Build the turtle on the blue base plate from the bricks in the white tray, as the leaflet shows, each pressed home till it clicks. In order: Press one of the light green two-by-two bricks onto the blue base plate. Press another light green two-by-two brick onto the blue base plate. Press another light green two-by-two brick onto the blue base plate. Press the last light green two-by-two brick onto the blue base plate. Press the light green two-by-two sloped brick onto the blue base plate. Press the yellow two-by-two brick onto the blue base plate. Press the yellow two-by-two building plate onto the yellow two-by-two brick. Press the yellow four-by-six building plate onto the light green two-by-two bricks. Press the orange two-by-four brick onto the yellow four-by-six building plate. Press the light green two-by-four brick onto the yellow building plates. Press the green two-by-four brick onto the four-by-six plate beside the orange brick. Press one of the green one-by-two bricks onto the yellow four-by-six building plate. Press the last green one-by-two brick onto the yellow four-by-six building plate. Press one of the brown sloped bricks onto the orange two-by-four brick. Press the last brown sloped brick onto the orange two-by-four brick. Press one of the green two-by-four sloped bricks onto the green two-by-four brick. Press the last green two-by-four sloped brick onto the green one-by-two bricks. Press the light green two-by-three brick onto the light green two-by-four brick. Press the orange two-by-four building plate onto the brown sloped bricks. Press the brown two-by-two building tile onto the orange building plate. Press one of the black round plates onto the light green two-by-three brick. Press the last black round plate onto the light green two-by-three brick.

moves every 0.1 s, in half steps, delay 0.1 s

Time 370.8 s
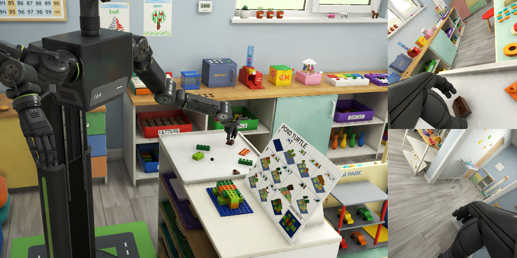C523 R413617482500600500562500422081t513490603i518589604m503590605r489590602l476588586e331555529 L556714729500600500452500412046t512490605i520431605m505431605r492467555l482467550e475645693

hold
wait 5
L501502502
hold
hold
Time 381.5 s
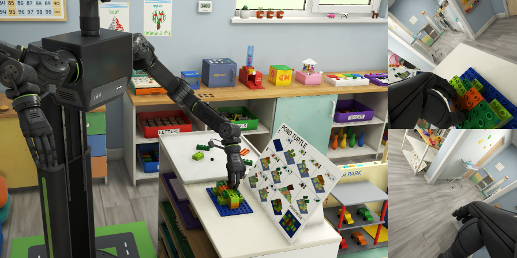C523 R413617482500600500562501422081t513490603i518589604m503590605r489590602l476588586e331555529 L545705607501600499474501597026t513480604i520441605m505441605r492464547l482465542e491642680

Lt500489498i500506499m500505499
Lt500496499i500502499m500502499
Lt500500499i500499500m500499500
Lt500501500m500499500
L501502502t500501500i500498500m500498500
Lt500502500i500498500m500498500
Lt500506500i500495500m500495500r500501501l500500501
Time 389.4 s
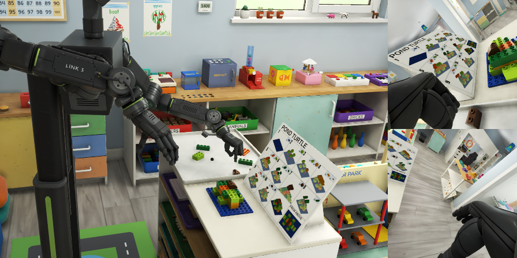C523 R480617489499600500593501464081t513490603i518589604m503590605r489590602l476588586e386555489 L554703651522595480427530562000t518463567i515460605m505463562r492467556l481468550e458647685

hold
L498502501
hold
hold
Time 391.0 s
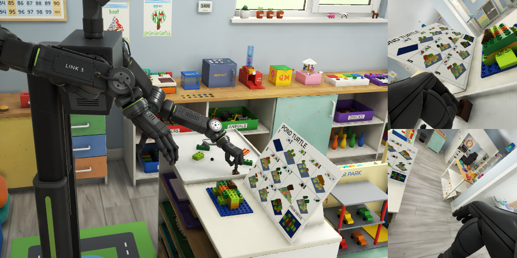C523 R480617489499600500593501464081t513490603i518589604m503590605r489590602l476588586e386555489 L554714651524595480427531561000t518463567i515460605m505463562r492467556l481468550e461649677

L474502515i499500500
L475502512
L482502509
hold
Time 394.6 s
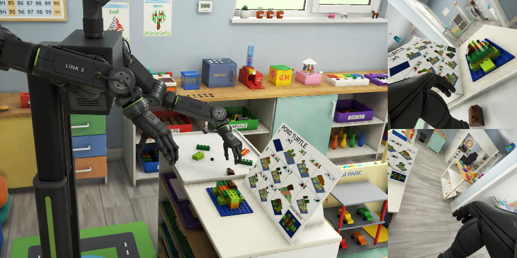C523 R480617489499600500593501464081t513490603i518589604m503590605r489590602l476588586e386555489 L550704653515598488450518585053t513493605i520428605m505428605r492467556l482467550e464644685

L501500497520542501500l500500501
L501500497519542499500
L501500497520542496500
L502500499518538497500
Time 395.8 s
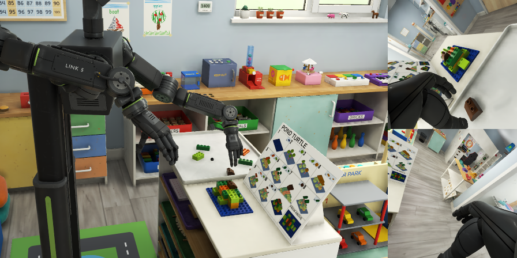C523 R480617489499600500593501464081t513490603i518589604m503590605r489590602l476588586e386555489 L549707654514599501490500599046t513490605i520432605m505431605r491466555l482467550e475638678

L496548502
L500538500
L498524501
L500512500
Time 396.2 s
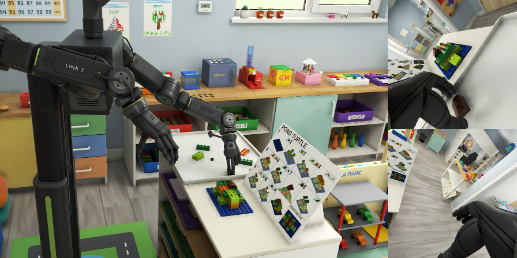C523 R480617489499600500593501464081t513490603i518589604m503590605r489590602l476588586e386555489 L548715654514599501491500600046t513490605i520432605m505432605r491466555l482467550e478637672

hold
hold
hold
hold
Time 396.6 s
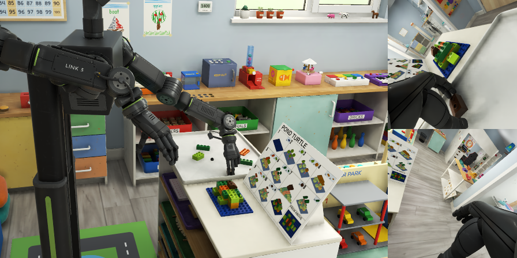C523 R480617489499600500593501464081t513490603i518589604m503590605r489590602l476588586e386555489 L548716654514599501491500600046t513490605i520432605m505432605r491466555l482467550e480636670

Lt500495500i500506500m500506500
Lt500489500i500511500m500511500
Lt500495499i500502500m500502499
Lt501481495i499509498m500509497r500500498l501500498
Lt500498500i500504500m500504500r501500500l501500500
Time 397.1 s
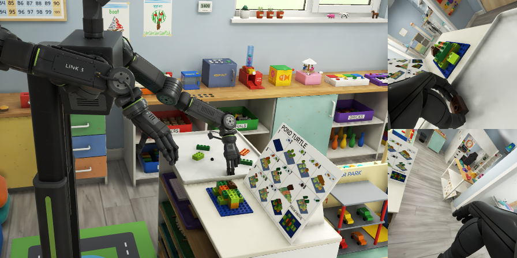C523 R480617489499600500593501464081t513490603i518589604m503590605r489590602l476588586e386555489 L548716654514599501491500600031t513482604i520438605m505438605r491466555l482467550e480636670

Lt500502500i500500501m500499500
Lt501485496i499507498m500506498r500500499l500500499
Lt503467487i498514495m500513494r500500497l500500498
Lt505460481i498520493m499519492
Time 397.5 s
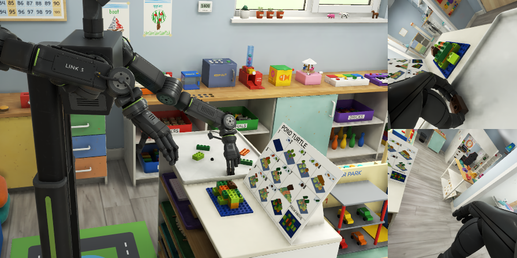C523 R480617489499600500593501464081t513490603i518589604m503590605r489590602l476588586e386555489 L548716654514599501491500600027t513480604i519440605m505440604r492466554l482467549e480636670

Lt505463482r500500498l501500498
L499496503t505462481i498522493m499521492r500500498l501500498
L499486503m500520492r500500498
L499470503t504465483i499520494m500519493r500500498l500500498
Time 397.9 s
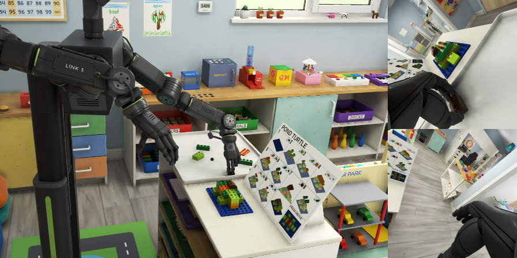C523 R480617489499600500593501464081t513490603i518589604m503590605r489590602l476588586e386555489 L548716654514599501491500600025t513478604i519440605m505441604r492466551l483467547e480637670

L499452503t503468486i499517495m499516494r500500498l500500498
L498452501t503472489i499514496m499513495r500500498e475500551
Lt502476492i498512497m499511496l500499498
L498488501t502479493i499511497r499499498
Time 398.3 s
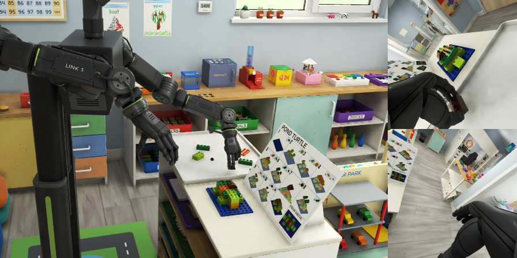C523 R480617489499600500593501464081t513490603i518589604m503590605r489590602l476588586e386555489 L548709654514599502491500600026t513479604i520441605m505440605r492466549l482467545e475638677

Lt502481494i499510498m499510497
Lt502482494i499509498m499509497l500499499
Lt501482495m500508498r500499499
L497502503t501480494i499511498m500510497
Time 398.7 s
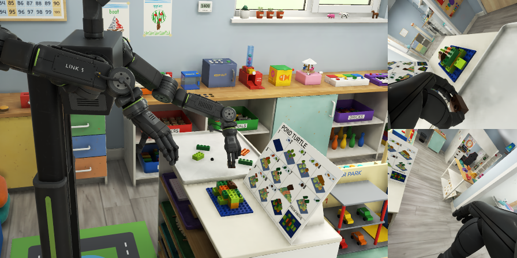C523 R480617489499600500593501464081t513490603i518589604m503590605r489590602l476588586e386555489 L548708654514599501491500600026t513479604i520440605m505440605r491465547l482466543e475638679

L491504515t502475492i499513497m500512496r500499500
L485510526t502474491r500499500
L485520526499498498500t502473490i498514496m499514495
L488530518t502475491
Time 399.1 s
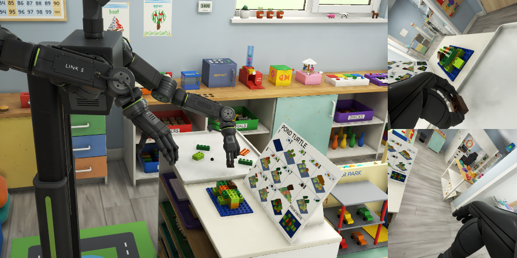C523 R480617489499600500593501464081t513490603i518589604m503590605r489590602l476588586e386555489 L547708656514599501491500600026t513479604i520441605m506440605r492464547l482465543e474638680

L495532509t502476492i499513497m499513496
L499530503m500512496
L498526501t502477493i499512497
L498522501t502479494i499511497m499511497
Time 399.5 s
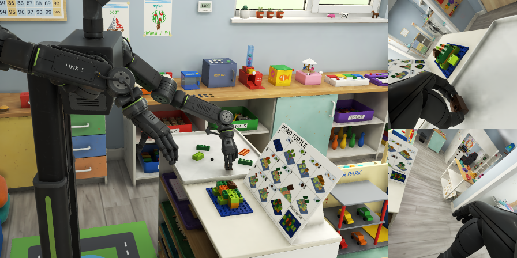C523 R480617489499600500593501464081t513490603i518589604m503590605r489590602l476588586e386555489 L546713658514599501490501599026t513479604i520441605m505441605r492464547l482465543e474639679

L498518501t502481495i499510498m499509498
L498514501t502482495i499509498
L498510501t502484495i499508498m500508497
Lt502485496i499507498m500507497
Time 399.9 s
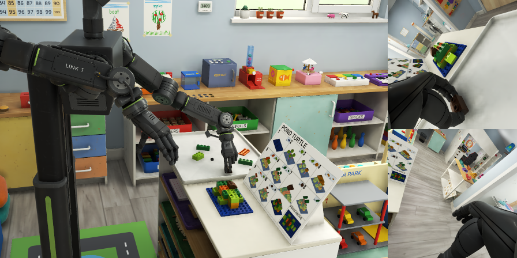C523 R480617489499600500593501464081t513490603i518589604m503590605r489590602l476588586e386555489 L546716658514599501490500599026t513480604i520441606m505441606r492464547l482465543e475639676

L501504502t501486497
Lt502479494i499510498m499509497
Lt503471489i498514496m499513495
Lt503469488i498515496m499514495
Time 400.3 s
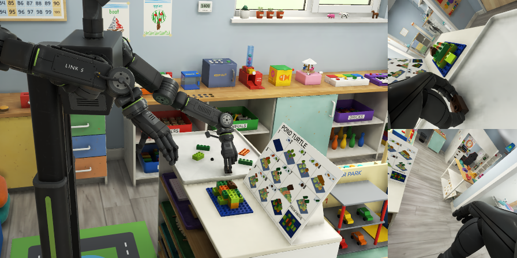C523 R480617489499600500593501464081t513490603i518589604m503590605r489590602l476588586e386555489 L546716658514599501490500599026t513480604i520441605m505441605r492464547l482465543e476639675

Lt501484496i499508498m500507498
Lt500501500i501500500m501500500
Lt500502500i500499500m500499500
Lt500502500i500498500m500498500
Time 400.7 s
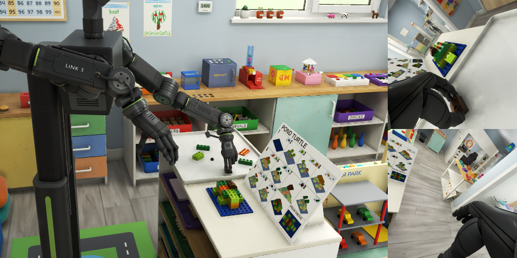C523 R480617489499600500593501464081t513490603i518589604m503590605r489590602l476588586e386555489 L546716658514599501490500599027t513480604i520440605m506441605r492464547l482465543e476638675

Lt500502500i500498500m500498500
Lt500502500i500497500m500497500
Lt500508500i500493500m500493500r500501503l500501503
Lt500507500
Lr500502504l500501505
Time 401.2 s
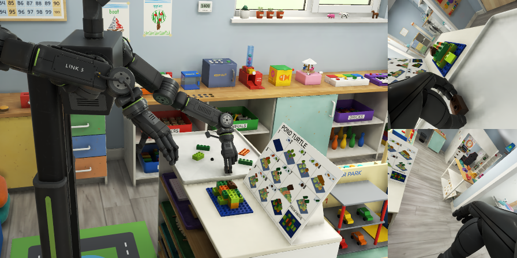C523 R480617489499600500593501464081t513490603i518589604m503590605r489590602l476588586e386555489 L546716658514599501490500599036t513485605i520436606m506436605r492464548l482465543e476638675

Lr500501504l500501503
Lr500500503l500500502
Lr500499503l500500501
Lt499500500r500500502l500500501
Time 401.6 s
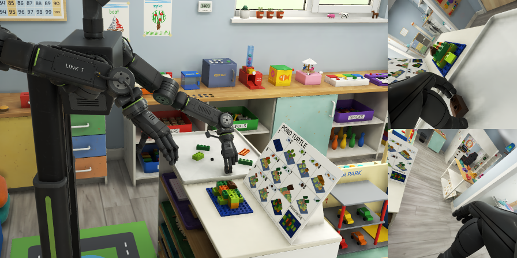C523 R480617489499600500593501464081t513490603i518589604m503590605r489590602l476588586e386555489 L546716658514599501490500599046t513490604i520432605m506432605r492466553l482466548e476638675

hold
L498500501l501500501
Lr500500501
L499492503
L501482502l500501501
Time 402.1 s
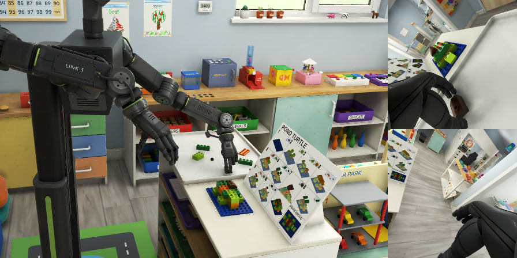C523 R480617489499600500593501464081t513490603i518589604m503590605r489590602l476588586e386555489 L546716658514599501490500599046t512490604i520432605m506432605r492466555l482467549e475639675

L501468502
L504458500
L506450500
L511450500
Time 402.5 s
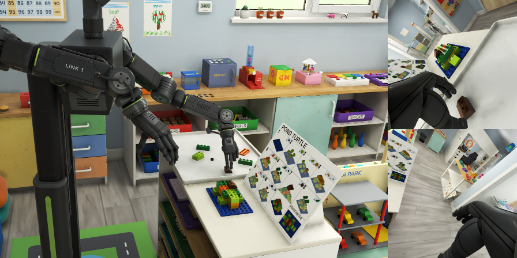C523 R480617489499600500593501464081t513490603i518589604m503590605r489590602l476588586e386555489 L546710658514599501490500599046t512490604i520432605m506432605r492466555l482468550e473639679

L511460500501500502500
hold
hold
L498498501
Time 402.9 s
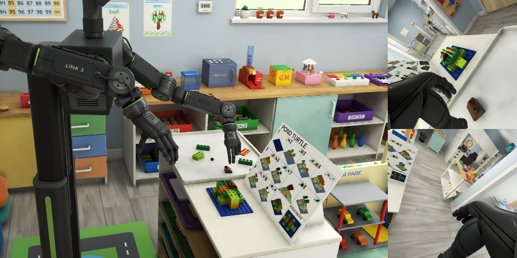C523 R480617489499600500593501464081t513490603i518589604m503590605r489590602l476588586e386555489 L548704658514599502490499599046t512490604i520432605m506432605r492466555l482468550e473637682

L498500501
hold
L496506502
L489522500
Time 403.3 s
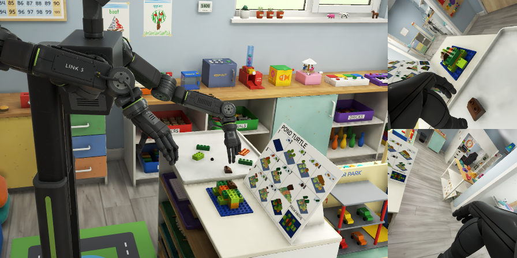C523 R480617489499600500593501464081t513490603i518589604m503590605r489590602l476588586e386555489 L548704658514599502490500599046t512490604i520432605m506432605r492466555l482468550e473637683

L483542500497500499500
L483554500
L490554502
L496548502
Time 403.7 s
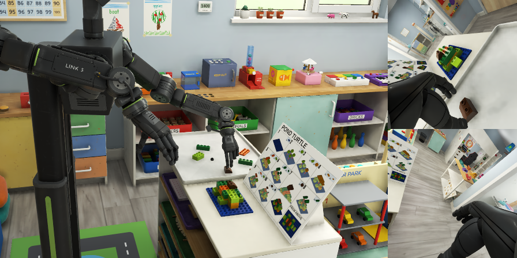C523 R480617489499600500593501464081t513490603i518589604m503590605r489590602l476588586e386555489 L546709658514599501490501599046t512490604i520432605m506432605r492466555l482468550e472639681

L498538501
L500524500
hold
hold
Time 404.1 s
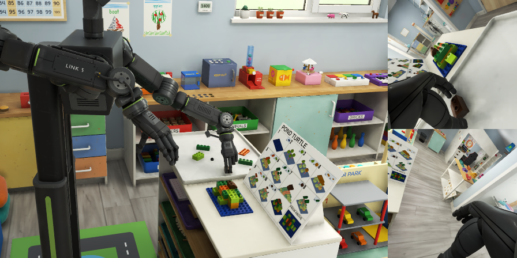C523 R480617489499600500593501464081t513490603i518589604m503590605r489590602l476588586e386555489 L546716658514599500490501599046t512490604i520432605m506432605r492466555l482468550e475639676

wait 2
Lt500494500i500506500m500506500
Lt500489500i500511500m500511500
Lt501494500i500503500m500502500
Lt502480496i499509498m499509498r500500498l500499498
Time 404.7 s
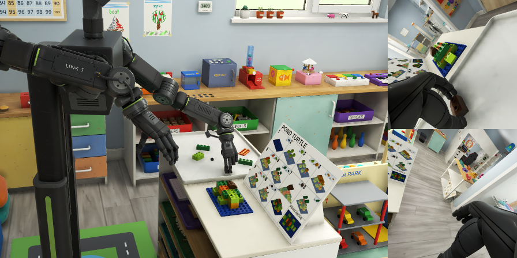C523 R480617489499600500593501464081t513490603i518589604m503590605r489590602l476588586e386555489 L546716658514599501490501599036t512485605i520437606m506437605r492466555l482468550e476639675

Lt500501500i500504500m500504500r500501500l501500500
Lt501488497i499509498m500508498r500500499l500500499
Lt502473490i498516496m500514495r500500498l500500498
Lt505459480i498520493m499518492l500500498
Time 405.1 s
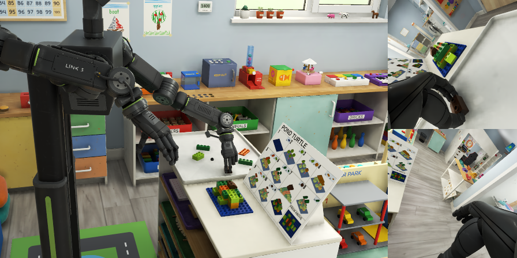C523 R480617489499600500593501464081t513490603i518589604m503590605r489590602l476588586e386555489 L546716658514599501490501599029t513482604i520440606m505440605r492466555l482467549e476639675

L501496502r500500498l501499498
L501486502i497521493m499519492r500500498l501499498
L498470501t504465484i497520494m499518493r500500498
L498454501t503471489i498516495m499515495r500500498l500500498
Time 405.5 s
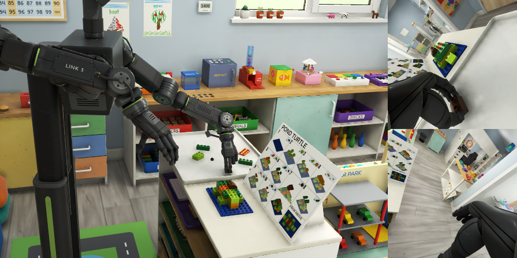C523 R480617489499600500593501464081t513490603i518589604m503590605r489590602l476588586e386555489 L546715658514599501490501599025t513479604i520442605m506441605r492466552l483466547e475639676

L496454502t502479493i499513496m498511496r500500498l500500498
L498468501t502485496i498509498m498508497r500500498
Lt502489497i499507498m499506498r500500498l500500498
Lt501492499i499505499m500504499r500499498l500499499
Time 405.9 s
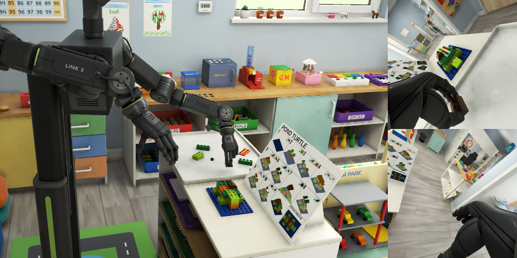C523 R480617489499600500593501464081t513490603i518589604m503590605r489590602l476588586e386555489 L546709658514599501490500599026t512480604i520442605m506441605r492466550l482466545e471639682

Lt501492499i500505499m500503499
Lt501486497i499507499m500505499
L496502500t502476493i499511497m500510497r499499500
L480502493t503472490i498514496m500512495e481502523
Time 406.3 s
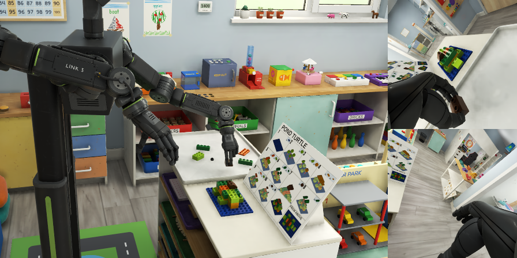C523 R480617489499600500593501464081t513490603i518589604m503590605r489590602l476588586e386555489 L546708658514599501490501599027t513481605i520441606m505441605r492465548l482465543e471639682

L457502485t502474491e457512539
L430502472t502475492m499512496r500499499e433518553
L409502461t502476492
L391502454t502478493i499512497m499511497
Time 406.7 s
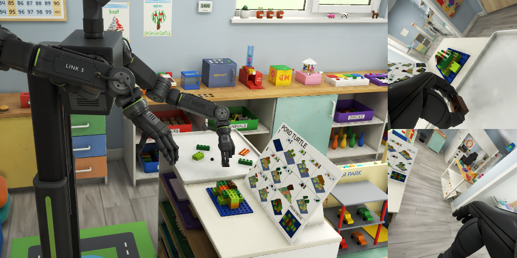C523 R480617489499600500593501464081t513490603i518589604m503590605r489590602l476588586e386555489 L540708655514599501490500599026t513480604i519442605m506442605r491464548l482465543e465641687

L387504451t502481495i500511498m499509497
L416506463t501484496i500509498m500508498l500500499
L464506485t501487497i499508498m500507498
L529506512t501490498i499506499m500505499
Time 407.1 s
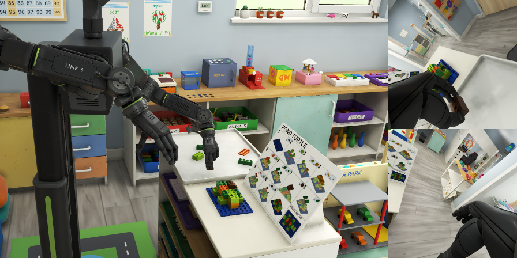C523 R480617489499600500593501464081t513490603i518589604m503590605r489590602l476588586e386555489 L523708648514599501490500599026t513481605i520442606m505441605r492464547l482465543e451644696

L581506534t501492499i499505499m500504499
L604506544t501491498r500500501l500500501
L604506544
L589504538499500498500
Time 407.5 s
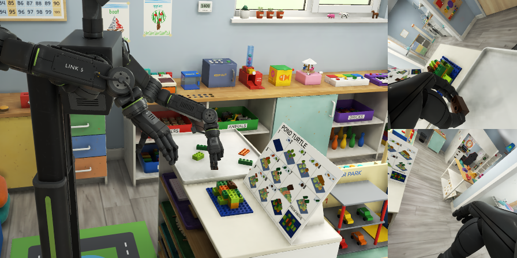C523 R480617489499600500593501464081t513490603i518589604m503590605r489590602l476588586e386555489 L532709652514599500490501599028t513482605i520442606m506441606r492464547l482465543e459643691

L568506531t501486497i499507498m499506498
L542516520t501482496i499509498m499508497r500500499
L520528511t502481495
L506532504t502480495i499510498m500509497
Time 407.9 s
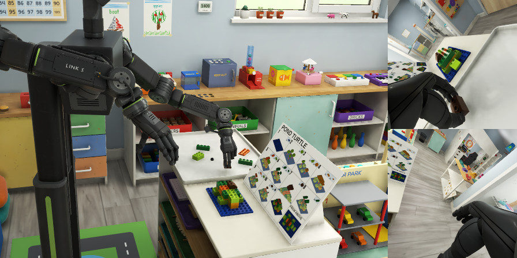C523 R480617489499600500593501464081t513490603i518589604m503590605r489590602l476588586e386555489 L545710657514599499490502599027t513481605i520442606m505442605r492464548l481465543e471639681

L501530502t502482495l500500499
L500524500t502483495i499509497m500508497
L501520502t501484496m499507497
L498514501t501486497i499508498m499507498
